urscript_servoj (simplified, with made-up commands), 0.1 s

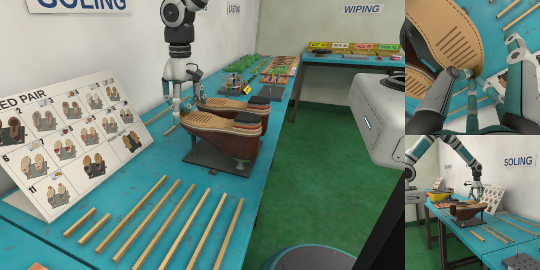R joints -3 31 102 0 46 3, 599 30 965, 0 0 -100, 100 -1 0, 8, tips 0 -13 146, 90 -29 145, 8 11 146, -5 7 144, -89 -29 145. Torso joints 719. Base. Camera 293 574 1209, 36 -80 -48, -92 -40 -1
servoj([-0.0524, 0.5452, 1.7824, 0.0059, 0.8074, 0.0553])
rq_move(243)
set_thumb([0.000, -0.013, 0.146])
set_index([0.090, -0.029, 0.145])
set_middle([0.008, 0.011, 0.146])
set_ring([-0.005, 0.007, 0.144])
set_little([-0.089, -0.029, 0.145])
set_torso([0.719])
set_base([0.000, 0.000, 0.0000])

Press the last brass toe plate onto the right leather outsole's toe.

servoj([-0.0516, 0.5440, 1.7856, 0.0065, 0.8042, 0.0543])
rq_move(249)
set_thumb([0.000, -0.011, 0.144])
set_index([0.101, -0.032, 0.139])
set_middle([0.007, 0.009, 0.145])
set_ring([-0.006, 0.009, 0.145])
set_little([-0.101, -0.033, 0.138])
